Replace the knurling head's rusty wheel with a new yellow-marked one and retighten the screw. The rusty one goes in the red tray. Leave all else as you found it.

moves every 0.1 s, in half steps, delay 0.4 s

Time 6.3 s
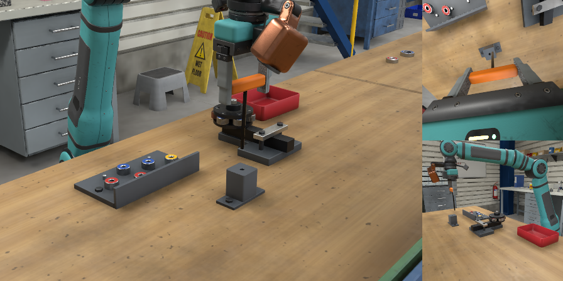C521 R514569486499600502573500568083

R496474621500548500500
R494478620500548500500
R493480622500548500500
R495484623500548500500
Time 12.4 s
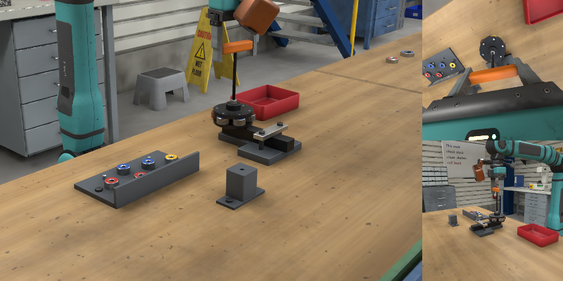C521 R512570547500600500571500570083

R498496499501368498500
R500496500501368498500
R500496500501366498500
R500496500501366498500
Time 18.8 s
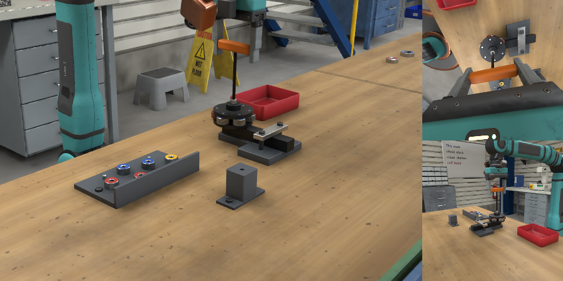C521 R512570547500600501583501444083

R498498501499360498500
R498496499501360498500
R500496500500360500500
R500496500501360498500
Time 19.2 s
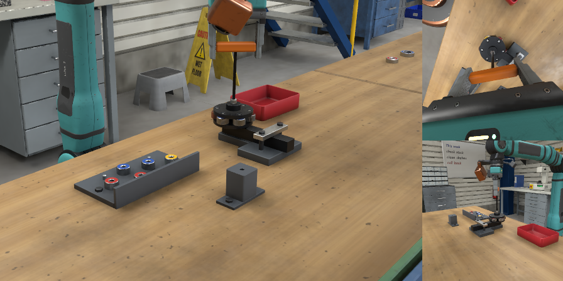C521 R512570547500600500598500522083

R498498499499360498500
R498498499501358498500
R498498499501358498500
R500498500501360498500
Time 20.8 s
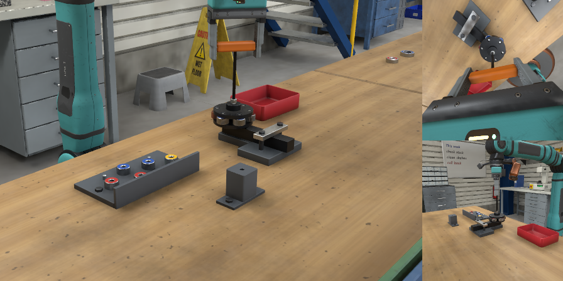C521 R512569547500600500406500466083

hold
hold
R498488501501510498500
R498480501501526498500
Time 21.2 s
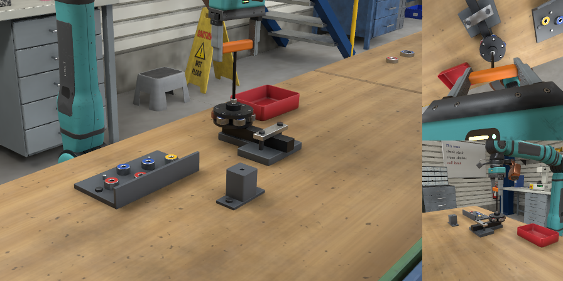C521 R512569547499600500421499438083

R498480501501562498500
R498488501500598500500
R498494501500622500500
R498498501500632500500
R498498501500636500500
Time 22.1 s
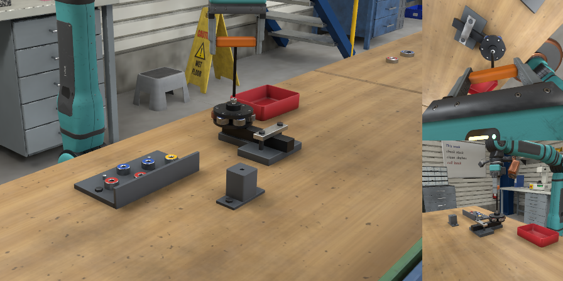C521 R512567547500600500400500501083

R497496503498638499500
R499498504498638499500
R499498502500638500500
R499498502500638500500
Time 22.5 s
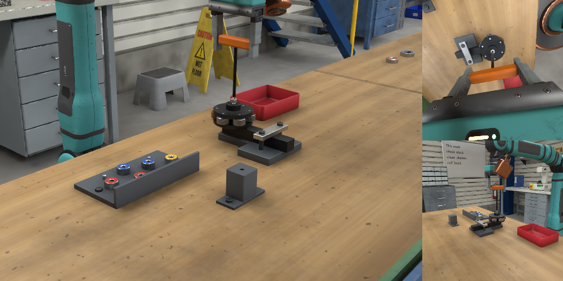C521 R512567547500600501431499572083

R499498502500638500500
R499498502498638499500
R499498502498638499500
R499498502500638500500
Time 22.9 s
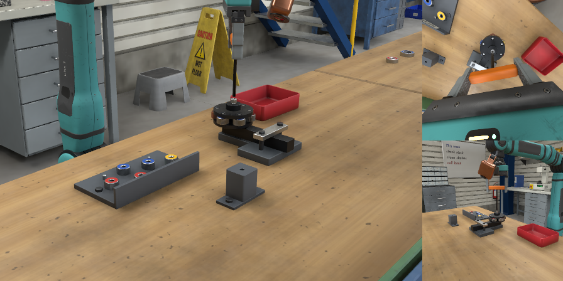C521 R512567547500600500504500600083

R499496502500638500500
R499496502500638500500
R499496502499638502500
R499498502499638502500
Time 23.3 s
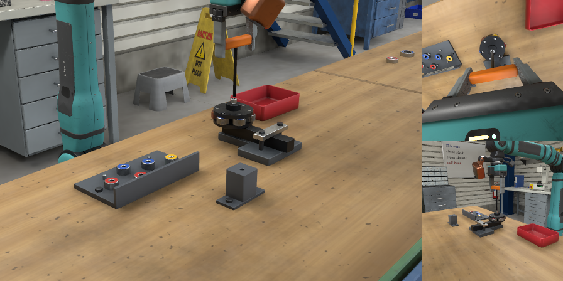C521 R512567547500600500575500566083

R500498500500638500500
R500498500500638500500
R498498499500638500500
R498498501500638500500
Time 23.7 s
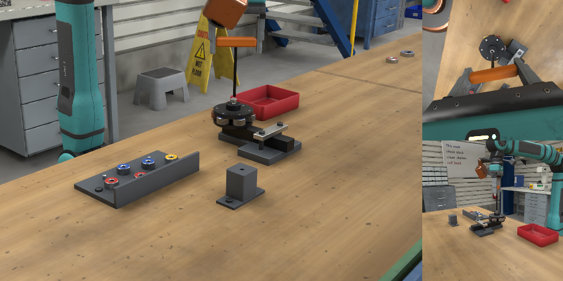C521 R512567547500600500600500492083

R498498501500630500500
R499502502500594500500
R500506500
R500510500
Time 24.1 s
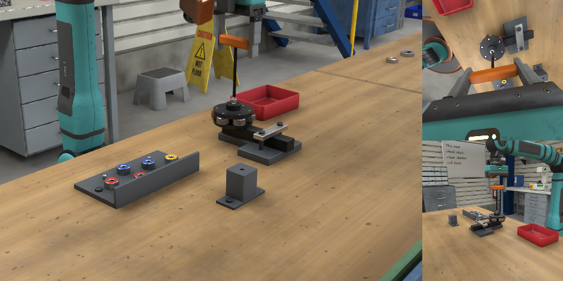C521 R512567547500600500563500423083

R498510501
R498508501500502500500
hold
hold
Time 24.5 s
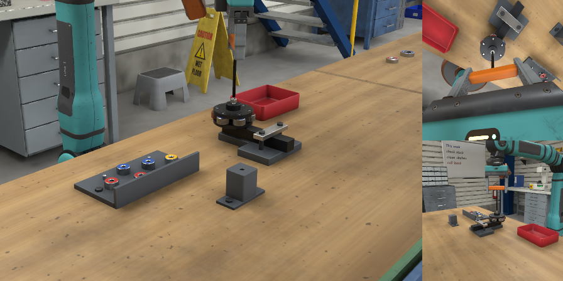C521 R512568547500600500509500400083

hold
R498498501500456500500
R498498501500410500500
R498498501501374498500
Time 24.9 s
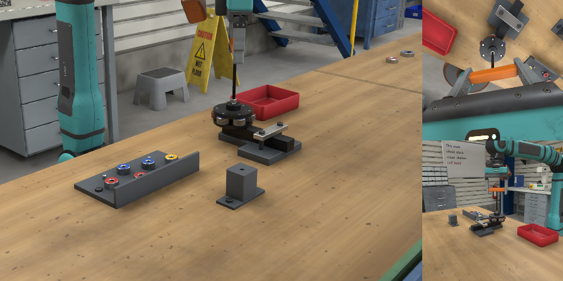C521 R512569547500600500507500400083

R499498502500362500500
R499498504498360499500
R499498504498360499500
R498498501501360498500
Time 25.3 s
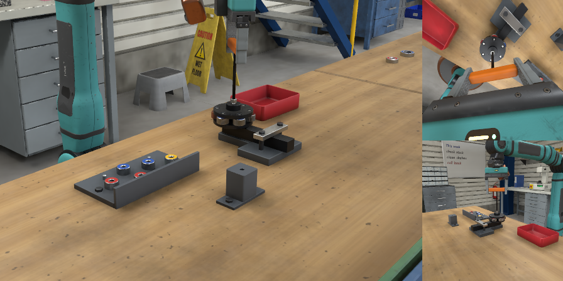C521 R512569547500600500518500402083

R498498501501360498500
R498498501501360498500
R498498501501360498500
R498498501501360498500
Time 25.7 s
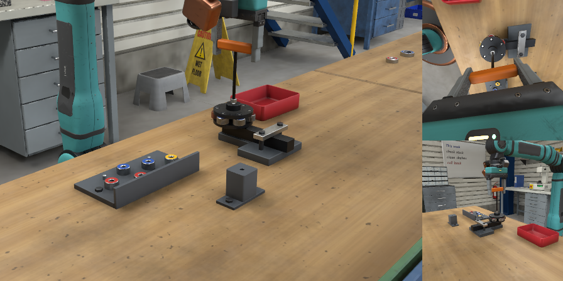C521 R512569547499600500588501452083

R498498499501358498500
R498498499501358498500
R498498499501358498500
R498498499501360498500
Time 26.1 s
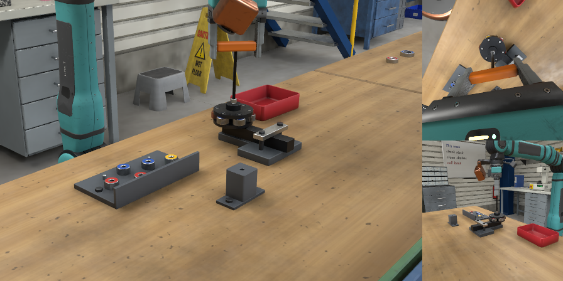C521 R512569547499600500595501531083

R498498499501360498500
R498498499501360498500
R500498500501360498500
R500498500501360498500
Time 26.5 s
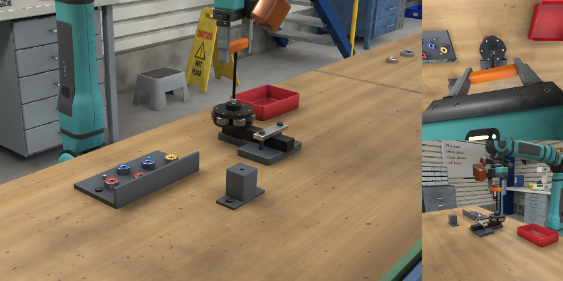C521 R512569547499600500541500591083

R500498500501360498500
R500498500501360498500
R500498500501358498500
R500498500500358500500
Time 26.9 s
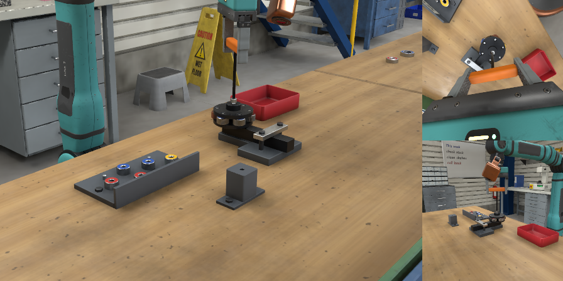C521 R512569547499600500462500593083

R500498500500358500500
R501498502500360500500
R499498502500368500500
R499498502500406500500
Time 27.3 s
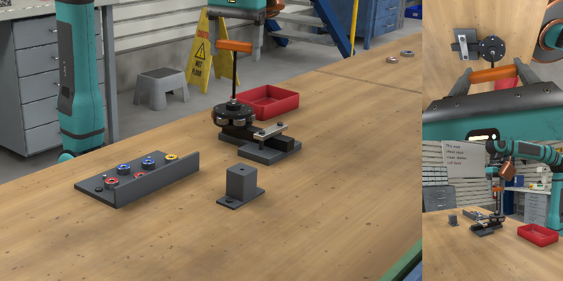C521 R512569547500600500407500536083

R499498502500448500500
hold
hold
hold
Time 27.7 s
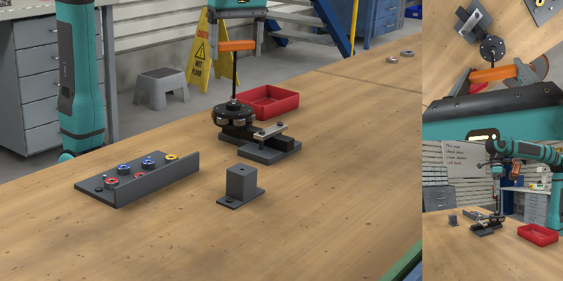C521 R512569547499600500410500457083

hold
R498488501501510498500
R498482501501526498500
R498480501501562498500
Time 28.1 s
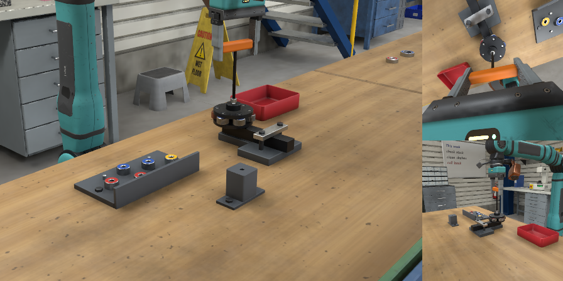C521 R512569547499600500422499437083

R498488501500598500500
R498494501500624500500
R498496501500634500500
R498496501500636500500
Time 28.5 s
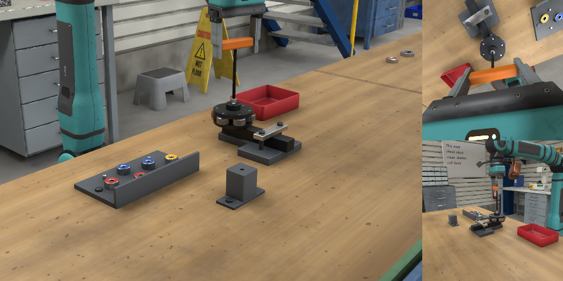C521 R512568547500600500417500444083

R498496501500638500500
R498498501500638500500
R498498501498638499500
R497498503498638499500
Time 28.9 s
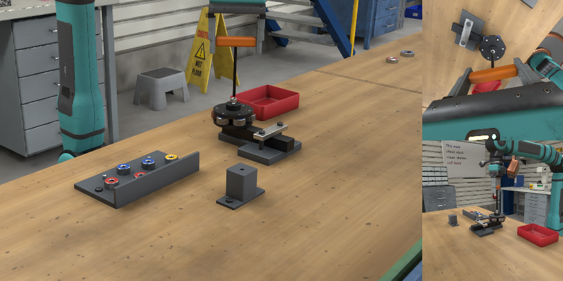C521 R512567547500600500401500511083

R497498503498638499500
R499498504500638500500
R499498502500638500500
R499496502500638500500
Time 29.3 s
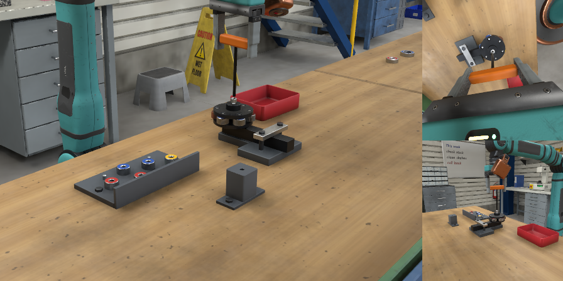C521 R512567547500600500439500579083

R499496502498638499500
R499496504498638499500
R499498504498638499500
R499498502500638500500
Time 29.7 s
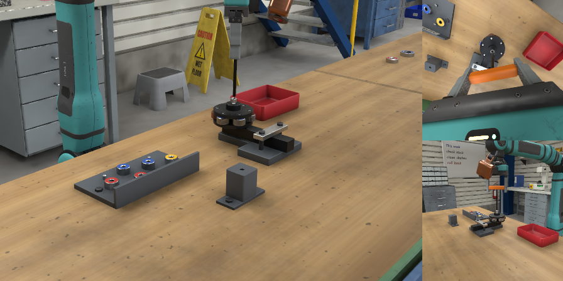C521 R512567547500600501514499599083

R499498502500638500500
R500498500500638500500
R499498502499638502500
R499498502500638500500
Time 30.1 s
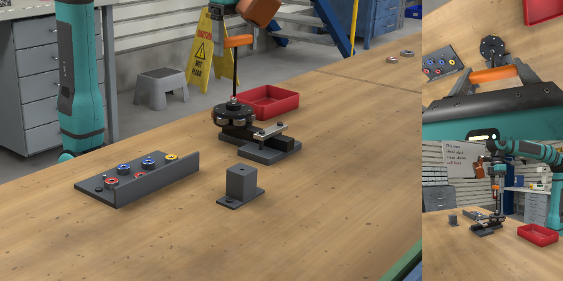C521 R512567547501600500581500558083

R500498500500638500500
R500496500500638500500
R498496499500638500500
R498498499500638500500
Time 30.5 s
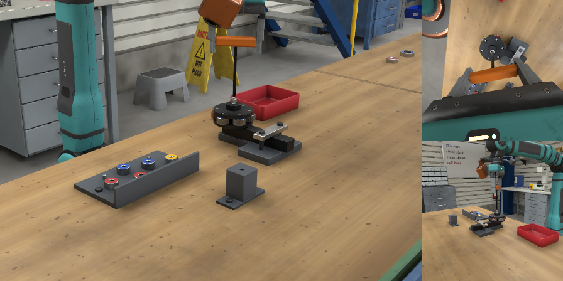C521 R512567547500600500598500482083

R498498501500632500500
R498502501502594501500
R499506502502550501500
R500510500
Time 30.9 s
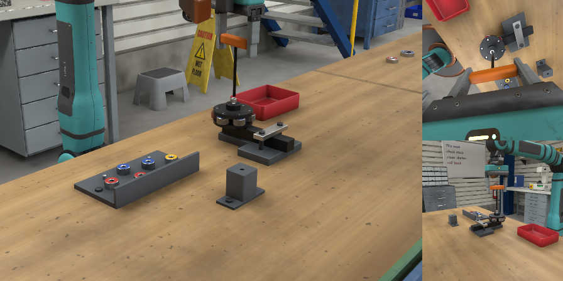C521 R512567547500600499555500417083

R499512502500504500500
R498508501
hold
hold
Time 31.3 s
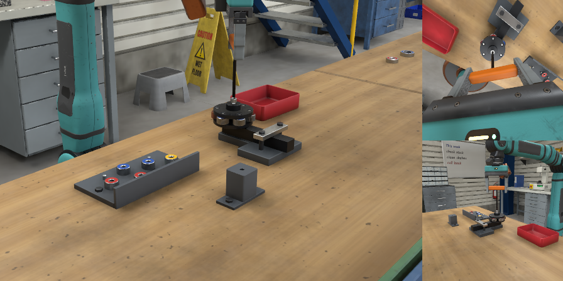C521 R512568547500600500508500400083

R498498501500502500500
hold
hold
hold
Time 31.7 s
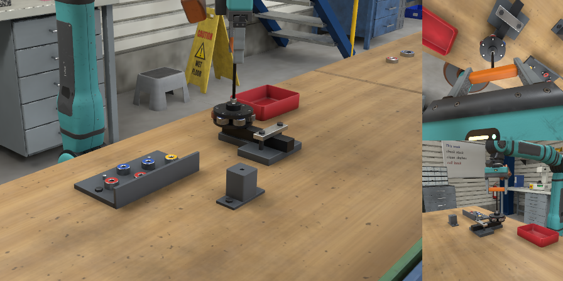C521 R512569547500600500507500400083

R499498502500454500500
R499498502500408500500
R499498502500374500500
R498498501500364500500
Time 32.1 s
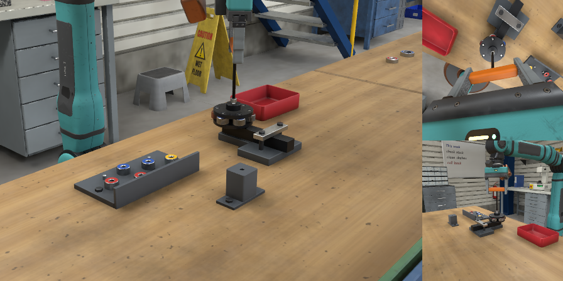C521 R512569547500600500506500400083

R498498501501362498500
R498498501501360498500
R498498501499360498500
R498498501498358499500
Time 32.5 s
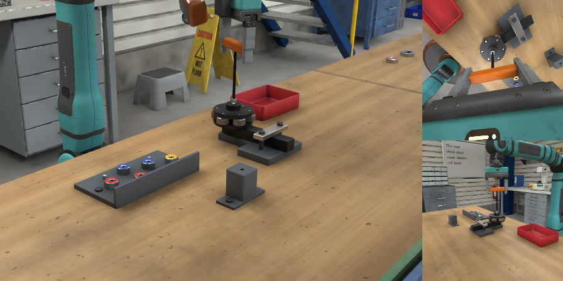C521 R512569547499600500553501415083

R498498501499358498500
R498498501501360498500
R498498501501360498500
R498498501501360498500
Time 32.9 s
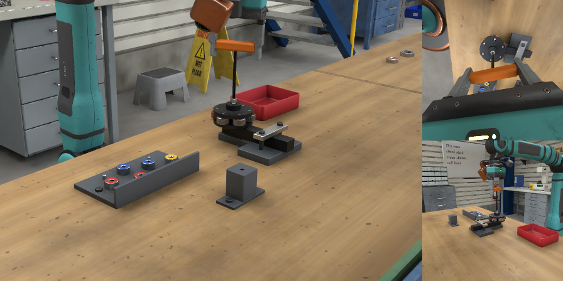C521 R512569547500600501598500481083

R498498501501360498500
R498498499501360498500
R498498499501360498500
R498498499501358498500
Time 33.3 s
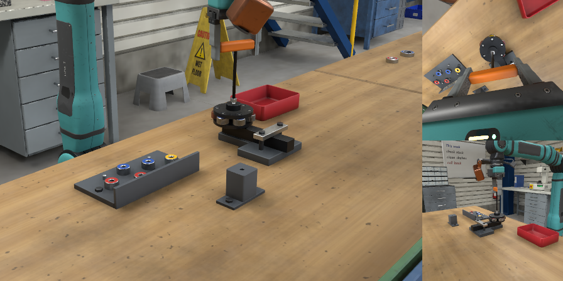C521 R512569547499600501587500550083

R500498500501358498500
R500498500501358498500
R500498500501360498500
R500498500501360498500
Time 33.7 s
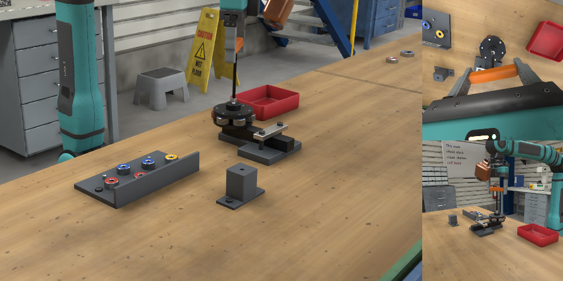C521 R512569547499600500513500599083

R500498500501360498500
R500498500501360498500
R500498500500360500500
R500498500500360500500
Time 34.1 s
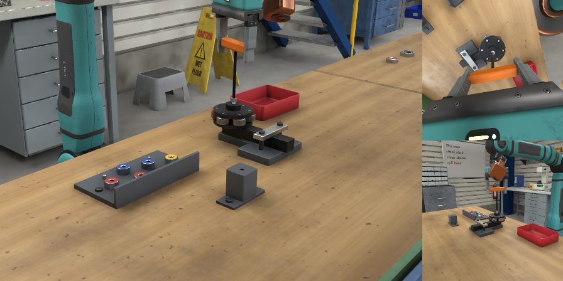C521 R512569547499600500444499583083

R501498502500358500500
R499498502500366500500
R499498502500404500500
hold
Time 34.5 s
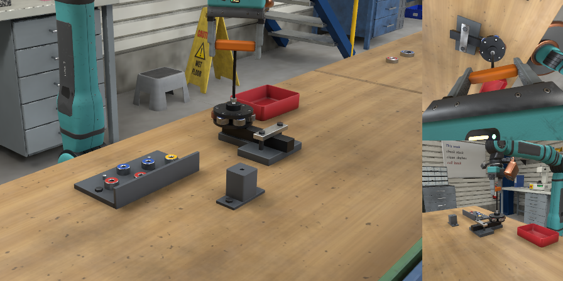C521 R512569547500600500400500506083

R499498502500482500500
hold
hold
hold
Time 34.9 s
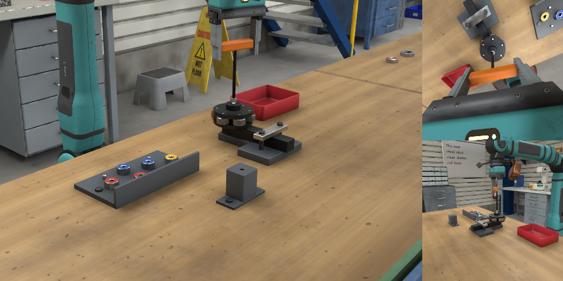C521 R512569547500600500419500441083

R498488501500510500500
R498480501500526500500
R498480501501562498500
R498488501501598498500
R498494501500624500500
